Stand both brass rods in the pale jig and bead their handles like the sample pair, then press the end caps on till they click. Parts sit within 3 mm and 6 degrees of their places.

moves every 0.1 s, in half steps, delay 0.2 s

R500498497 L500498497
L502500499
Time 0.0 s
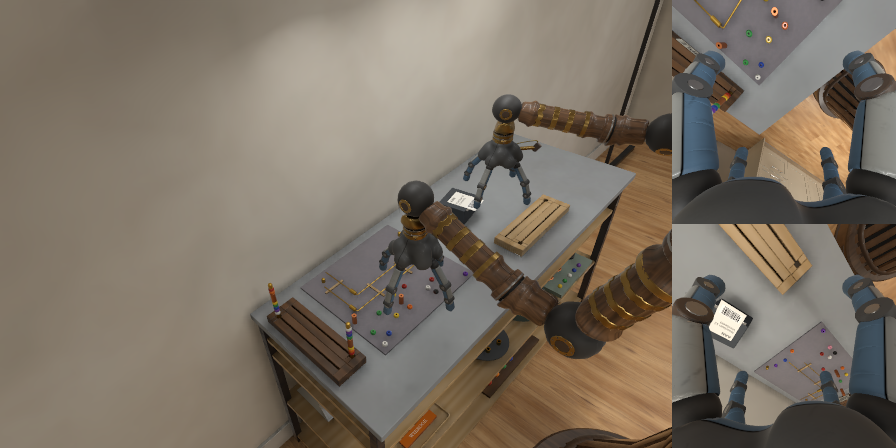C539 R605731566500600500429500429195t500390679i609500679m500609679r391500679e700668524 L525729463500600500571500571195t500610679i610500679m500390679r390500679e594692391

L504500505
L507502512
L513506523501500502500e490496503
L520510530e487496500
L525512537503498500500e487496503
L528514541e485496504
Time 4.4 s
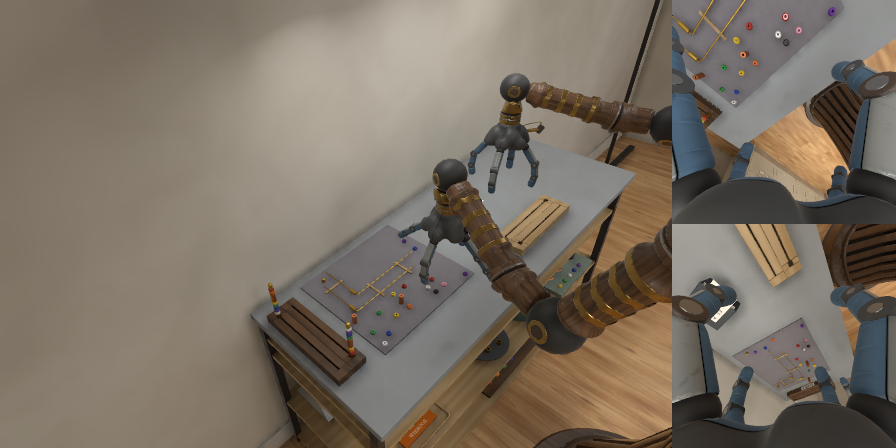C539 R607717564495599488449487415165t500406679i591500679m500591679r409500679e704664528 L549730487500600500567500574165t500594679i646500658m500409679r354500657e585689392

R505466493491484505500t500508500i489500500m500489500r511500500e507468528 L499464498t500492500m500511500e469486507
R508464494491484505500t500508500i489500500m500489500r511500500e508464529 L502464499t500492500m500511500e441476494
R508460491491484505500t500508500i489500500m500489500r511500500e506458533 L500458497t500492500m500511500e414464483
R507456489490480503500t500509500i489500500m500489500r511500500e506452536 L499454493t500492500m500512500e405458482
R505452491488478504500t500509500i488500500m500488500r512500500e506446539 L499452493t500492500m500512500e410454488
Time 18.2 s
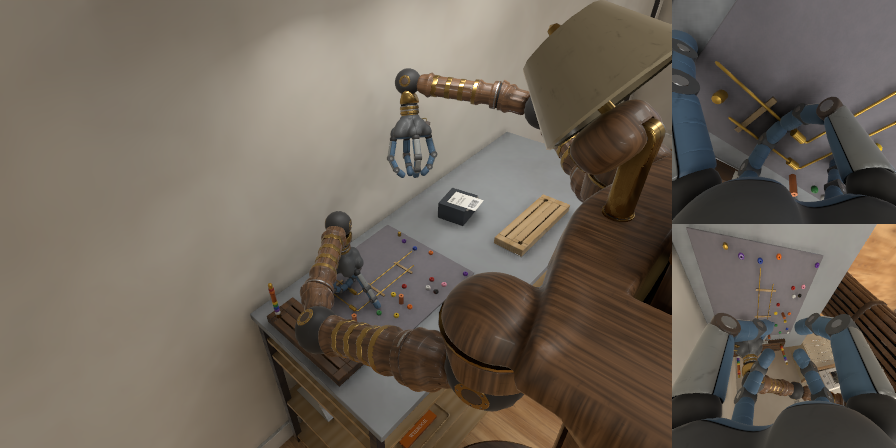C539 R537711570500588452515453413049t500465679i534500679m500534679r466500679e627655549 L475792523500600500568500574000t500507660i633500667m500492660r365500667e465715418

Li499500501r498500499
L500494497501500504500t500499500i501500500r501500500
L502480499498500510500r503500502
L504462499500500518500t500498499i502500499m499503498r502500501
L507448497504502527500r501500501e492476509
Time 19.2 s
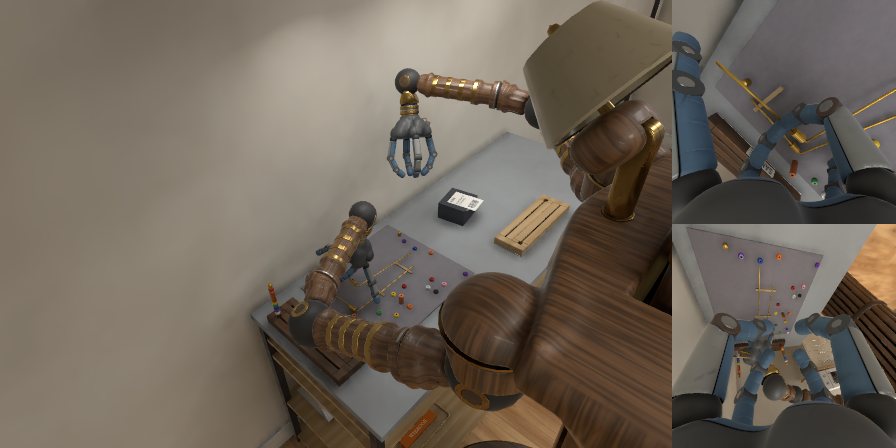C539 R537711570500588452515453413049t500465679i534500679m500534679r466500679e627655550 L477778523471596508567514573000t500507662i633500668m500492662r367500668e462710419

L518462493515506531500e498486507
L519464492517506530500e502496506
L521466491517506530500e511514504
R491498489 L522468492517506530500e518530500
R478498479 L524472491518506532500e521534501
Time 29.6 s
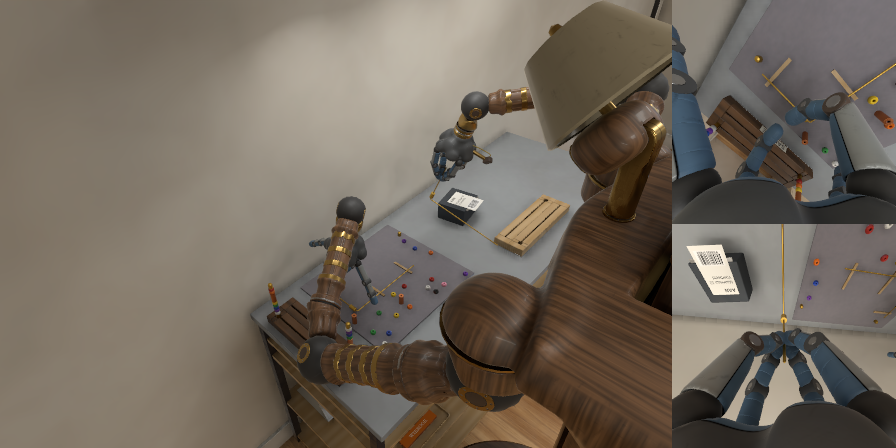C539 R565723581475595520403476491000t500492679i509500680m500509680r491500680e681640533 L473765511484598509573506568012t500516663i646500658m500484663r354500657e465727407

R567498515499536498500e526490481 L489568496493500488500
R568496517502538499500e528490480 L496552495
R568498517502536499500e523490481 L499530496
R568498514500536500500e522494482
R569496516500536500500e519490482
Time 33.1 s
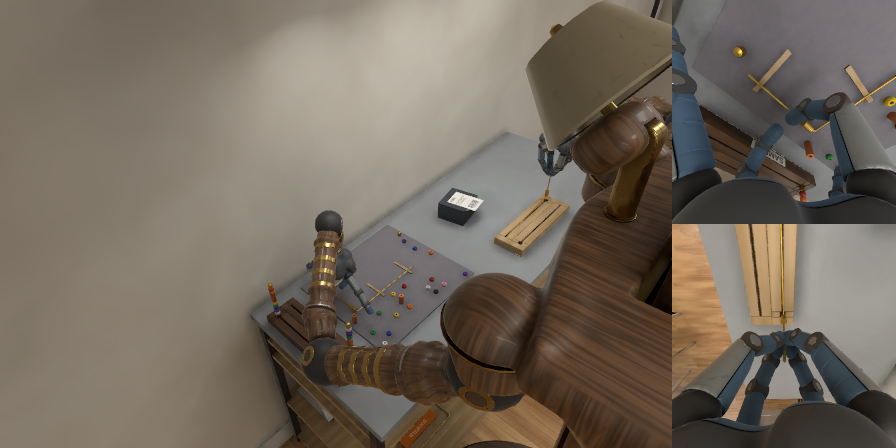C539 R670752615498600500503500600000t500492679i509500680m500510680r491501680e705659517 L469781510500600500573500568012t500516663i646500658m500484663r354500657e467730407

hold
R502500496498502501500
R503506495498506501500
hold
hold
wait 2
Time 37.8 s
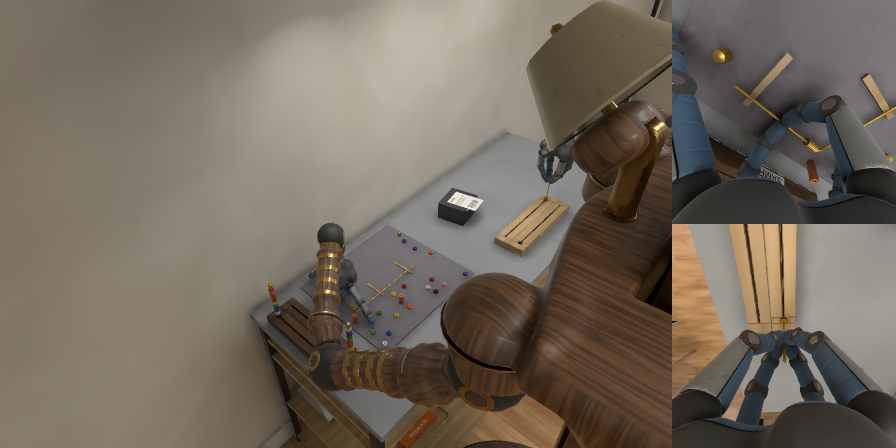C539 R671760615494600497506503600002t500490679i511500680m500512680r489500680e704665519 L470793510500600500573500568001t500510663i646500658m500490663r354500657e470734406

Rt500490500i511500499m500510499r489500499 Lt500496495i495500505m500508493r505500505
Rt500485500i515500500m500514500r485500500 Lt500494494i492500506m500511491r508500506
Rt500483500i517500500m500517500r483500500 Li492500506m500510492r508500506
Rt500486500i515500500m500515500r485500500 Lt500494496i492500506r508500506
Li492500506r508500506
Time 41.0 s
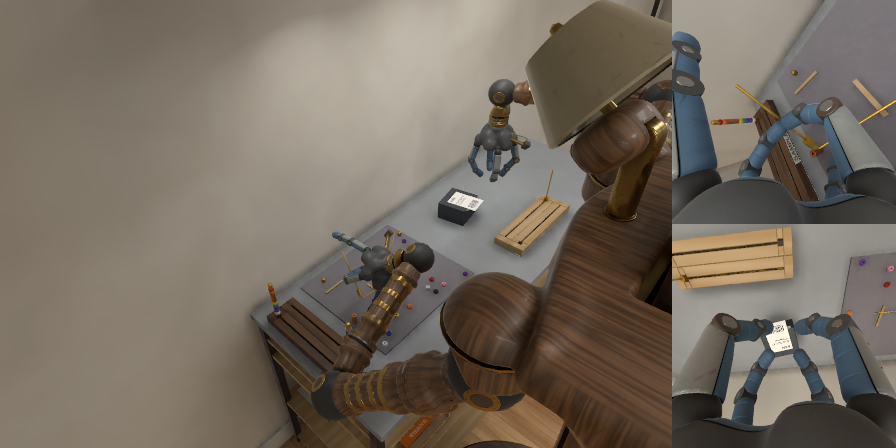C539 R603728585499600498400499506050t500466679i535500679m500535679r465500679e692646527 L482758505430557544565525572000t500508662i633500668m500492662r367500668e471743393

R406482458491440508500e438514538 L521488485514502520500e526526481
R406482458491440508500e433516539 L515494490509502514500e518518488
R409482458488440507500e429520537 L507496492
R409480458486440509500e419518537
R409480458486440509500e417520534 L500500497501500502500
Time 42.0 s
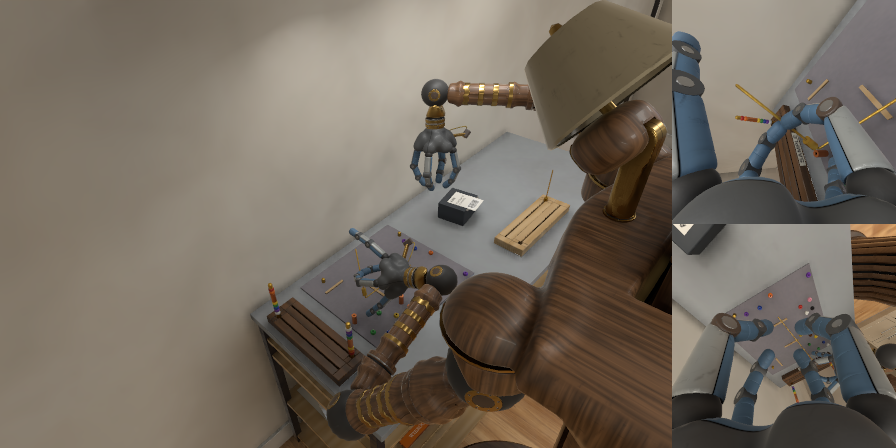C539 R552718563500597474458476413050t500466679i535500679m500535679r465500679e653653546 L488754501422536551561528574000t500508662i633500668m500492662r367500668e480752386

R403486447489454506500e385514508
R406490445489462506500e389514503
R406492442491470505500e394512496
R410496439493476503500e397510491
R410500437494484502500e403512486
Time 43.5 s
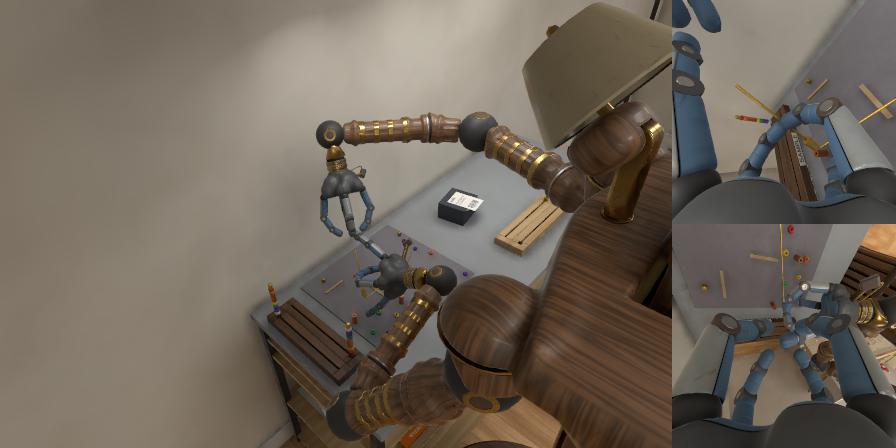C539 R484723516513589457512456411050t500466679i535500679m500535679r465500679e580663540 L488754501422536551562528574000t500508662i633500668m500492662r367500668e480752386

R503504495e496506498
Re493500498
Le498502504
hold
hold
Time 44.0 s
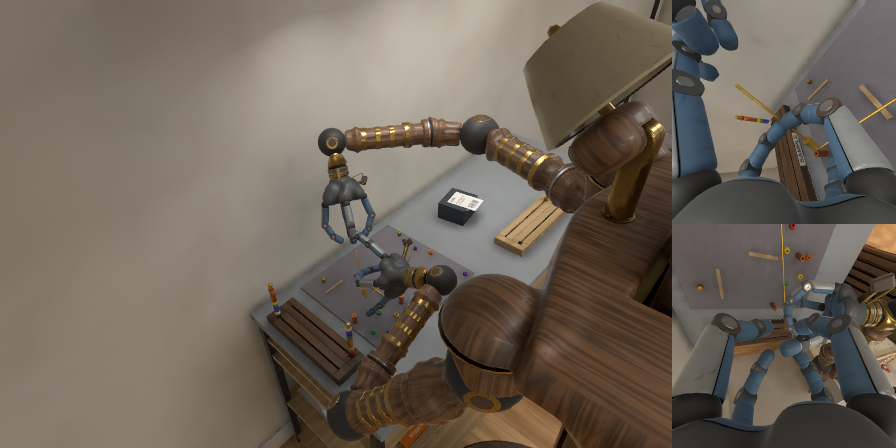C539 R485727514512589457512456411050t500466679i535500679m500535679r465500679e581665540 L488754501422536551561528574000t500508662i633500668m500492662r367500668e480752386

hold
hold
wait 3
R503500497
hold
hold
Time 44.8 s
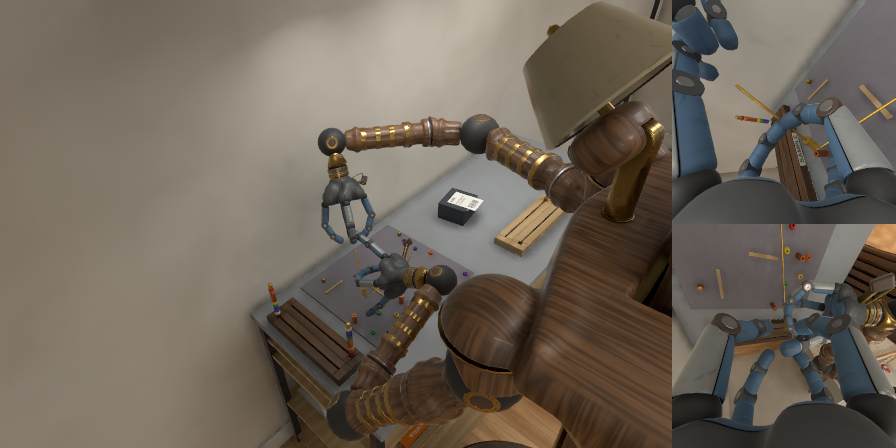C539 R485727514512589457512456411050t500466679i535500679m500535679r465500679e581665540 L488754501422536551561528574000t500508662i633500668m500492662r367500668e480752386

R500500497t500501500
R502510490t500506500i496500500m500495500r504500500
R506524482500498503500
R508534478500496503500t500506500i496500500r504500500
R508536475500496503500t500506500i495500500m500495500r505500500
R508532478501496502500t500505500m500495500r505500500
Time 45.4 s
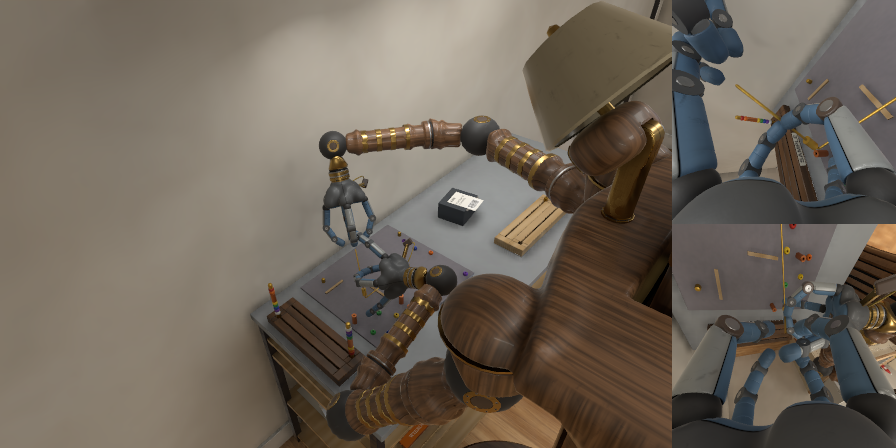C539 R485730513512589457513456411042t500470679i532500679m500532679r467500679e582667540 L488754501422536551561528574000t500508662i633500668m500492662r367500668e480752386

R507524484501498502500t500506500i495500500m500495500r505500500
R504512489t500506500i495500500m500495500r505500500
Rt500506500i495500500m500495500r505500500
Rt500506500i495500500m500495500r505500500
Rt500506500i495500500m500495500r505500500
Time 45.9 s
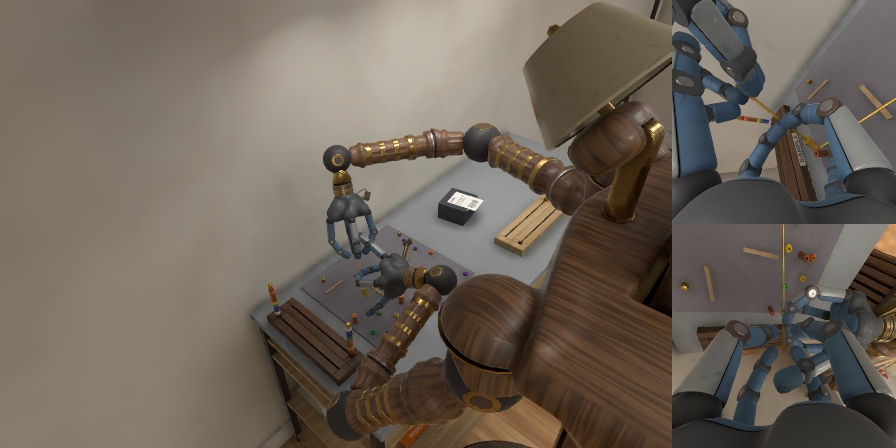C539 R487738508512590457516456412027t500479679i526500679m500526679r474500679e583672541 L488754501422536551561528574000t500508662i633500668m500492662r367500668e480752386

Rt500506500i495500500m500495500r505500500
Rt500506500i495500500m500494500r505500500
Rt500506500i495500500m500494500r506500500
Rt500506500i495500500m500494500r506500500
Rt500502499i494500499m500494499r506500499
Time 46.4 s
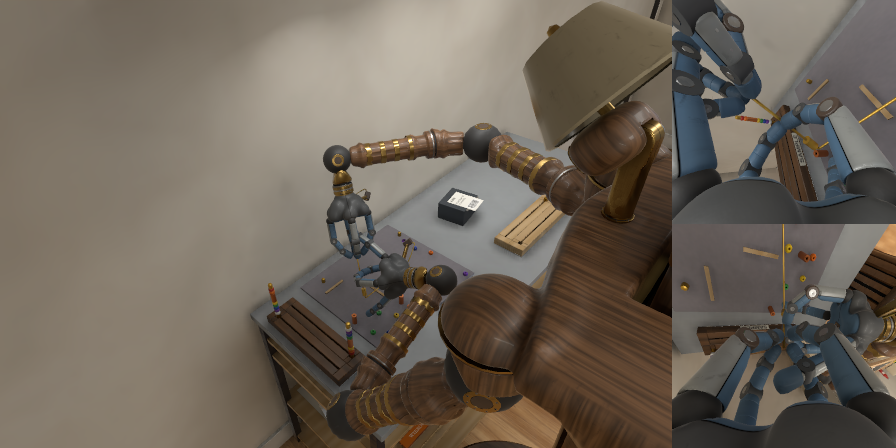C539 R487738508512590457516456412011t500488680i519500679m500518679r481500679e583672541 L488754501422536551561528574000t500508662i633500668m500492662r367500668e480752386

Ri494500500m500494500r506500500
Ri494500499r506499499
Ri493500499m500499499r507499499
Ri492500498r508500498
Rt500505497i492500495m500491495r508500495
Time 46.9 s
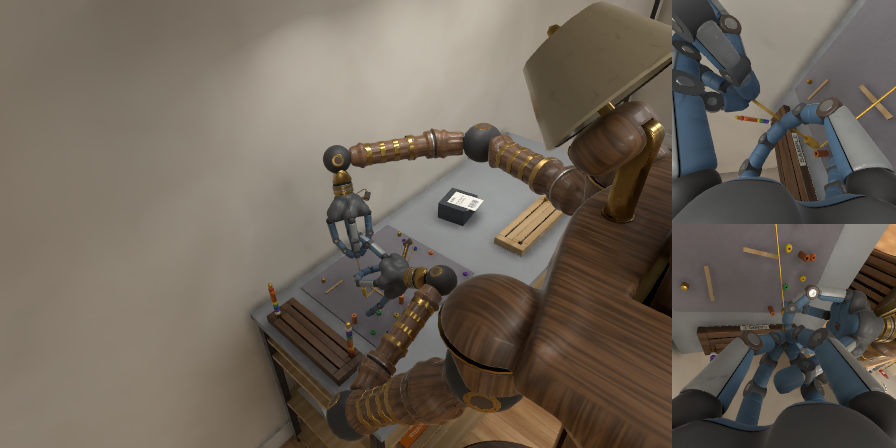C539 R487738508512590457516456412002t500490680i514500680m500512680r486500680e583672541 L488754501422536551561528574000t500508662i633500668m500492662r367500668e480752386

Rt500509495i487500491m500485492r512500492 Lt500498498i501500499m500503498r499500499
Rt500511494i484500490m500482491r514500491 Lt500497498i499500500m500504498
Rt500508496i489500494m500485493r512500493 Li498500501m500504497r501500501
Rm500486492 Lt500496497i496500502m500505496r504500502
Ri490501494r511501493 Lt500495496i495500503m500506495r505500503
Rt500509495i489501493m500485491r512501492 Li495500504m500507495
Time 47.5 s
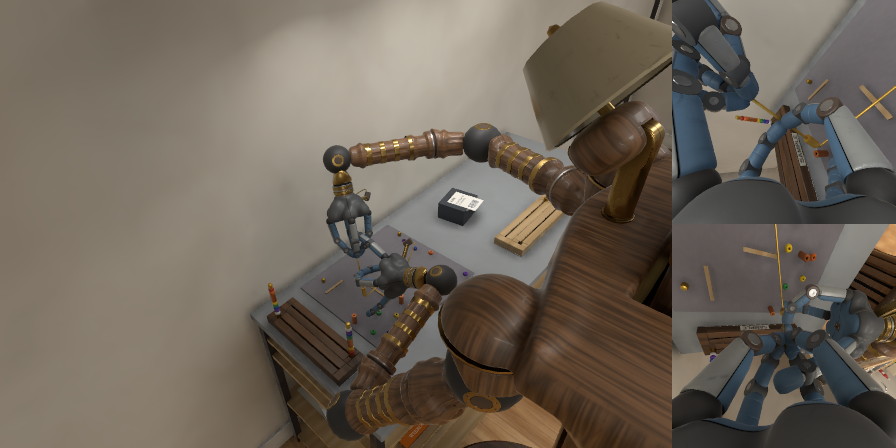C539 R487738508512590457516456412000t500492678i510500678m500510680r491500678e583672541 L488754501422536551561528574000t500508662i632500668m500493662r367500668e480752386

Rt500510494i487501492m500483490r514501491 Lt500494495i495500503r506500503
Rt500511493i485501491m500480488r516501490 Lt500495497m500506496r505500503
Rt500510494i487501492m500482489r514501491 Lt500498499i500500499m500502499r501500500
Rt500511493i485501491m500480488r516501490 Lt500501500i504500498m500499500r496500498
Lt500502500i504500498m500498500
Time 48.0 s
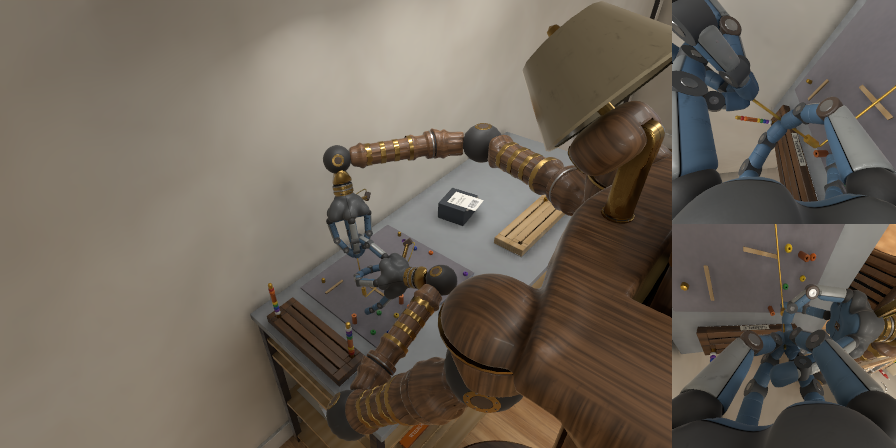C539 R487738508512590457516456412000t500492678i509500678m500510679r491500678e583672541 L488754501422536551561528574000t500508662i624500673m500493662r375500672e480752386

Rt500507495i491501494m499485491r510501494 Lt500503500m500497500
Lt500503500m500497500
Lt500506500i504500497m500494500r496500498
Rt500508496i490501495 Li511500493m500494500r490500493
Li513500491m500495501r488500491
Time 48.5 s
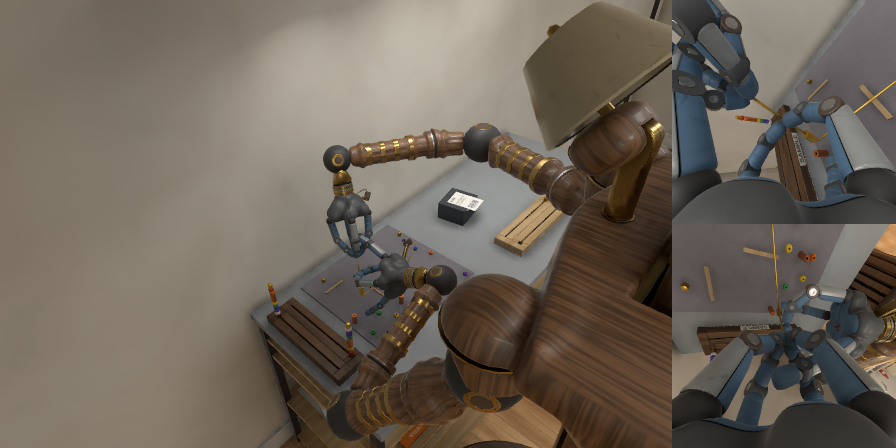C539 R487738509512590457516456412000t500492678i510500678m500510679r491500678e583672541 L488754501422536551561528574001t500511663i628500671m500490662r371500670e480752386

Li512500491r489500491
Li507500494r492500494
Li505500496
Lr498500498
Lr499500499
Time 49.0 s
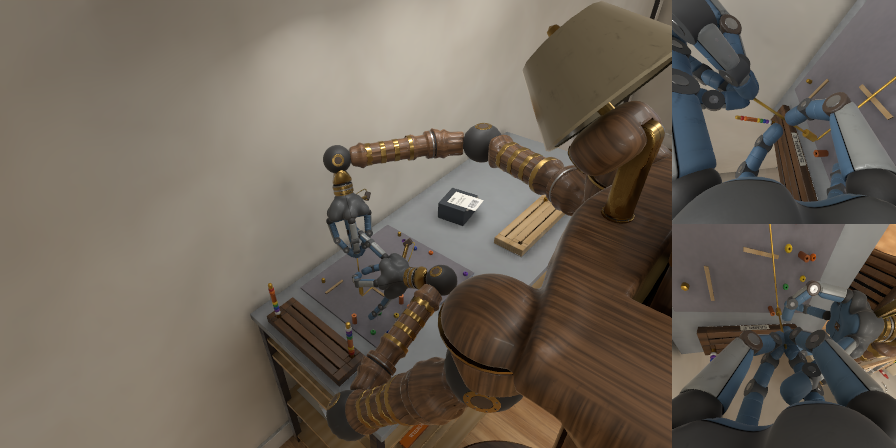C539 R487738508512590457516456412000t500492679i510500679m500510679r491500678e583672541 L488754501422536551561528574012t500516663i643500660m500484663r356500660e480752386

R497496500 Lr497500497
R486492509 Li501500499r496500496
R471486521501500502500e467490485
R455476539505502506500t500509495i491501495m500484491r509502495e463480483
R448464553509506514500i490501494m500483490r510502494e473476489 Li502500498r496500496
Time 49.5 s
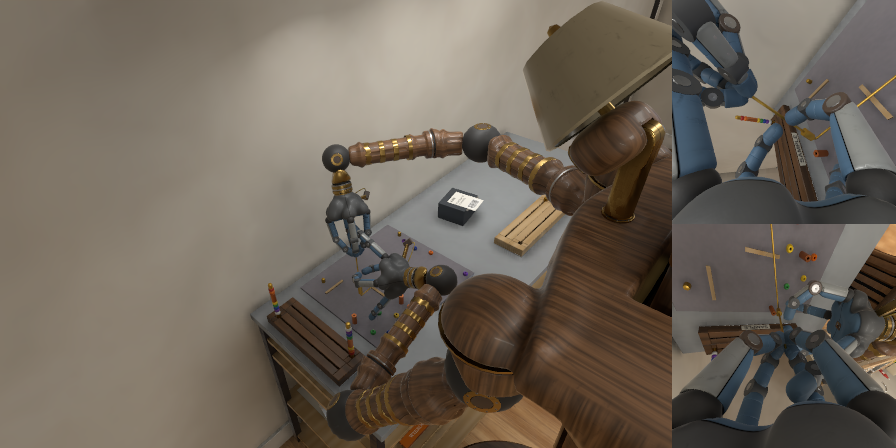C539 R486737510512590457516456412000t500492679i510500679m500510679r491500678e582672540 L488754501422536551561528574012t500516663i645500659m500484663r356500660e480752386

R464450560512510518500t500510494i488501493m500481489r512502493e500466503
R490434564514514520500t500511493i487501492m499479487r514502492
R525424559512516518500t500512492i486501491m499479486r514502491
R552422551511516514500
R562424545509516511500t500512493e584462527
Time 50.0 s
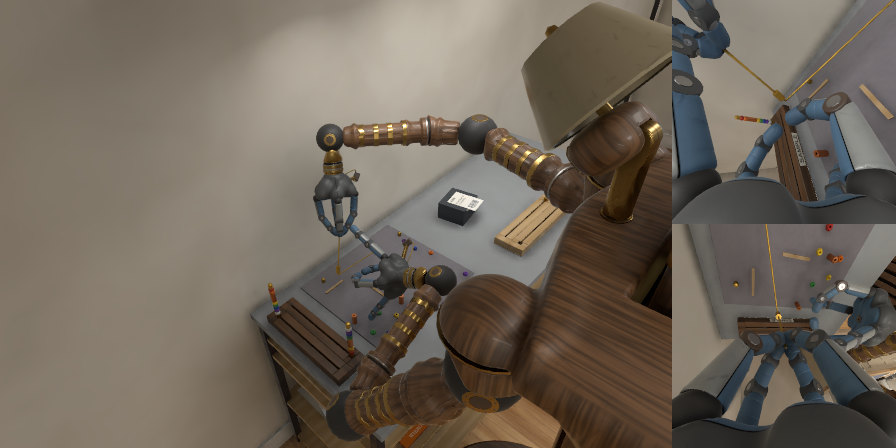C539 R475726525498593465514465407000t500492678i510499679m500510679r491500678e581664540 L488754501422536551562528574012t500516663i644500659m500484663r357500660e480752386

R565426545506516511500e586462523 L497498497
R570436541506514511500e589472518 L481494490500496500500e511512488
R581446537506510508500e591480514 L464486481500492500500e527528473
R589458531504508505500e593488510 L445476467500488500500e543538460
R597470524503506503500e593494507 L428468458500484500500e557544453
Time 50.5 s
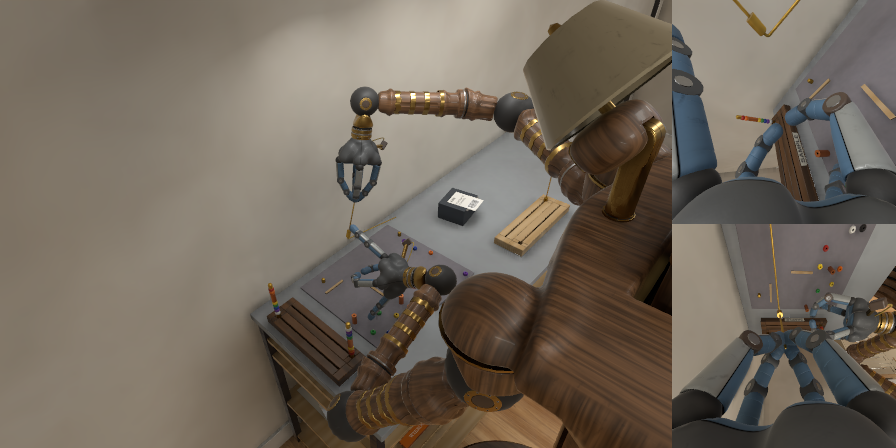C539 R492706539482595475503475403000t500492678i510499678m500510679r492500678e608654548 L486754500421536550561528574012t500516663i644500659m500484663r357500660e481753384

R600486519e592504502 L418466453500482500500e562542460
R604496516i487501492m500478486r513501492e591510498 L414464451501482502500e530522473
R605500515e590512494 L411464451501480502500e493500485
R602500515e589512489 L408464451501480502500
R604498514e585510485 L416468447501480502500e508506488
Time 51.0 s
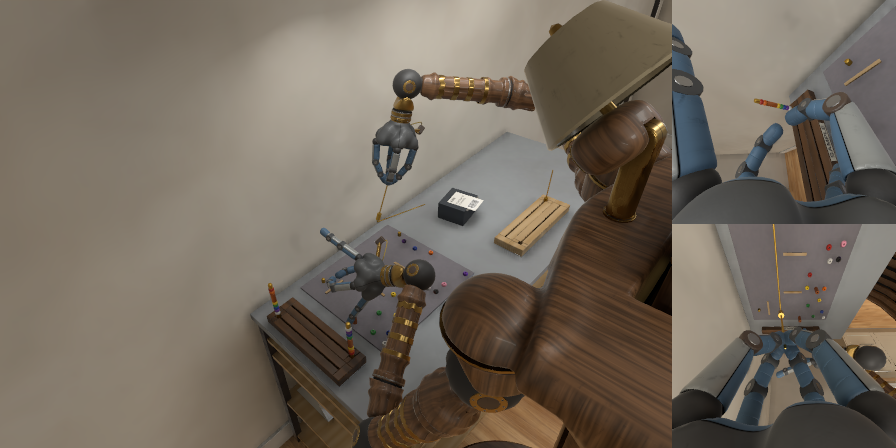C539 R519700547477595478499478403000t500492678i510499678m500510679r491500678e637652549 L467746490415537539550528582012t500516663i644500659m500484663r357500660e493763374

R605498512e587514481 L421476441500480500500
R605498512e586512476 L429486429500480500500
R604500514e579512474 L436494418501480502500
R604498514e578510470 L438500414501480502500
R604498514e576510467 L436500415498480501500
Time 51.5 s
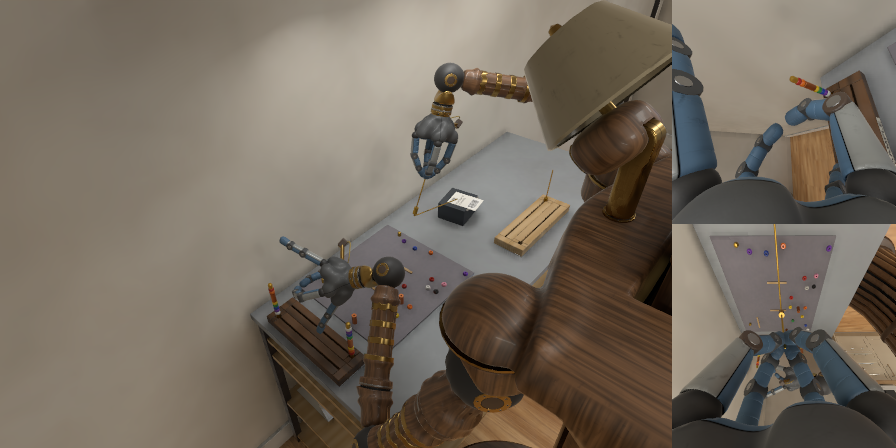C539 R548700551477595478499477403000t500492678i510499678m500509679r491500678e664655543 L443738474410537522534528590012t500516663i644500659m500484663r357500660e493764368

R604500514e573512464 L436500415498478501500
R602500515e569514462 L436498415500478500500
R605498515t499513492i488502493m499477485r512502493e565514460 L439500415500480500500
R605498515e563508457 L438500414500480500500
R604498514e562508455 L438500414500478500500e507504484
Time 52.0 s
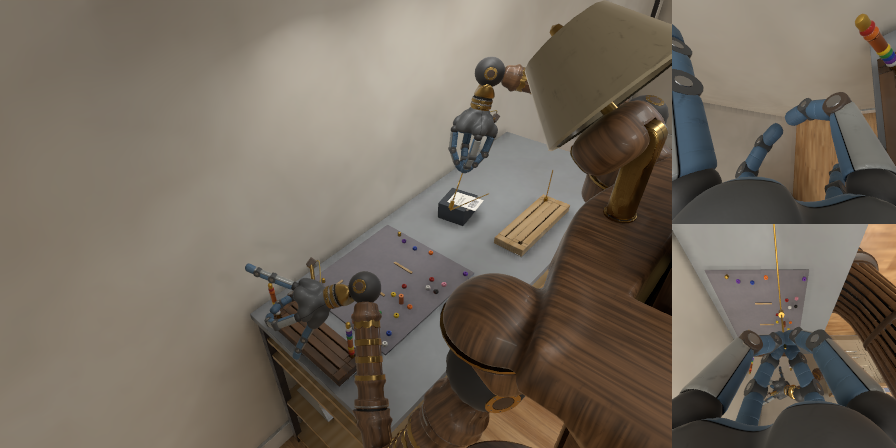C539 R577701556477595478499477403000t500492678i510499678m500509679r491500678e687659532 L425738450407536505516528595012t500516663i644500659m500484663r357500660e496766357

R604498514e556510455 L436498415500478500500e506498485
R604498514e553508454 L436500415500480500500e498494481
R604500514e547508454 L436502415500480500500e489496480
R604498514e543506455 L440500420500480500500e486494483
R601500513e540506457 L445498426500482500500e483492485
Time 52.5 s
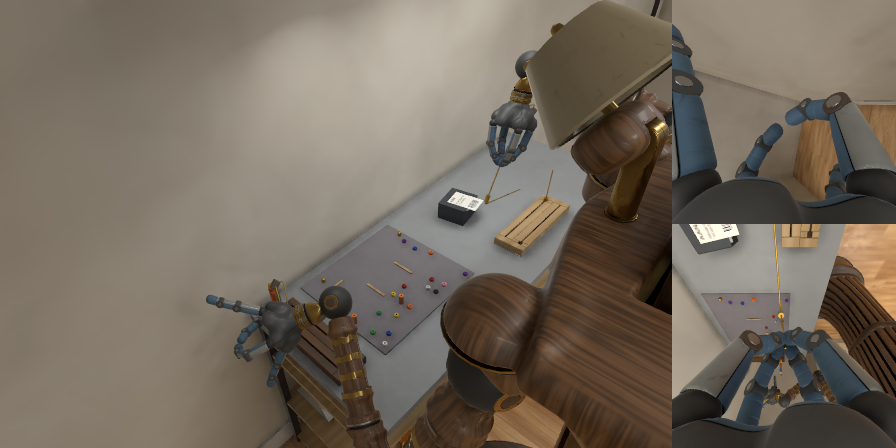C539 R607701560477595478499477403000t500492678i510500678m500509679r491500678e705662518 L407738427408536487497528596012t500516663i644500659m500484663r357500660e499767351

R593518510503500495500e536510458 L458498442500486500500e484492487
R575540504508500491500e531516462 L471500461500492500500e488494492
R539570494511500486500e520524474 L486500480500496500500
R505592483516500482500e510532484
R486600480518500481500e504534492
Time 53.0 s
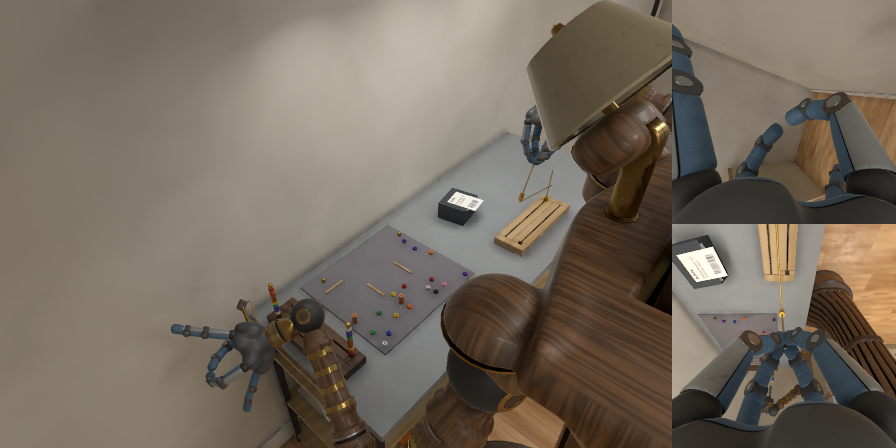C539 R633705564480596480499480402000t500492678i510500678m500509679r491500678e717666504 L394738409411536474484528595012t500516663i644500659m500484663r357500660e496766346

R485600479518500481500e499528498
R486596480517500483500e496530501
R488586482514500486500t499513492i489501494m500477484e496532501
R490566485511500491500
R494544489508500494500
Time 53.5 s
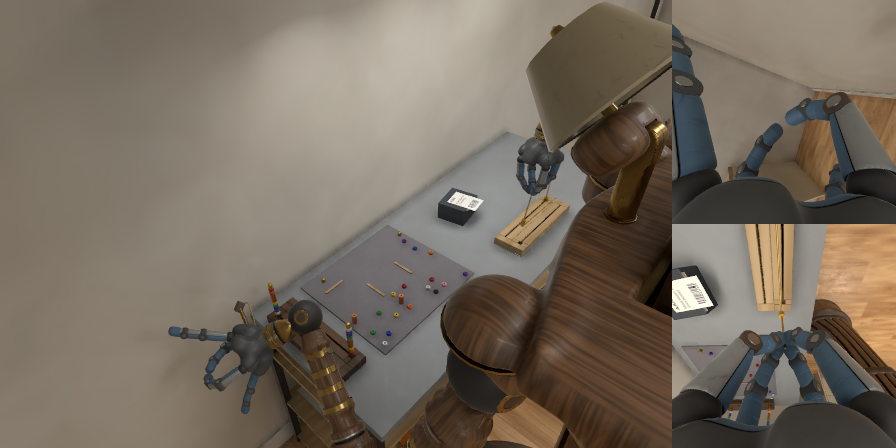C539 R632733560497600495496495400000t500492678i510500678m500509679r491500678e718675502 L393739409411536473483528594012t500516663i644500659m500484663r357500660e495766346

R497520493
hold
Rt499512493i491501495m500480487r509502495
Rt499510494i493501496m500483490r507501496
Rt499510494
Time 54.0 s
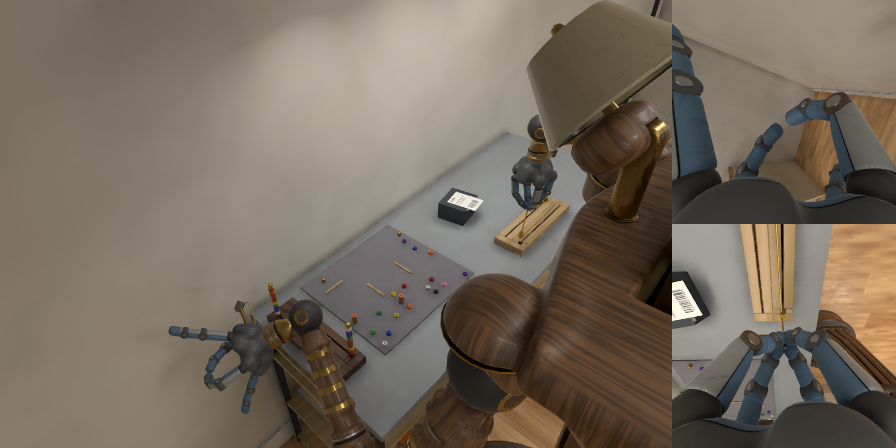C539 R631744558502600500496500400000t500492678i510499679m500509679r491500678e717679502 L394738409411536473483528594012t500516663i644500659m500484663r357500660e495766346

Rt499510494
Rt499510494
hold
hold
R499500496500502497500
R497504497499504493500
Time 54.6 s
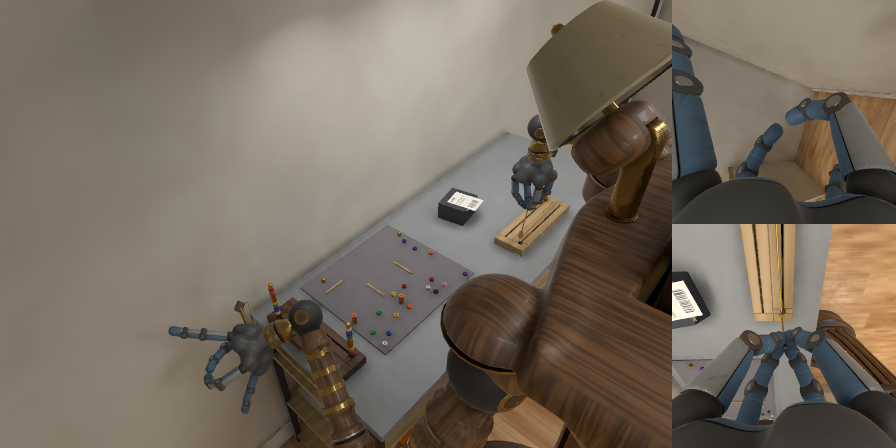C539 R631744558502600500496500400000t500492679i510499679m500510679r491500678e717679502 L394738409411536473483528594012t500516663i644500659m500484663r357500660e495766346

R496506498499506493500
R495504497499504496500
R496502495
hold
hold
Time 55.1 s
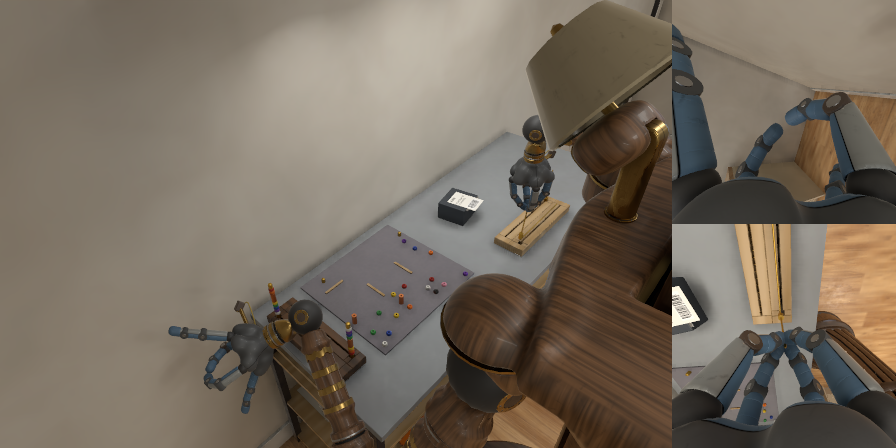C539 R630746558506600499493500400000t500492679i510499679m500510679r491500678e715679505 L393739409411536473483528594012t500516663i644500659m500484663r357500660e495766346

hold
hold
hold
hold
R500498497499502498500
hold
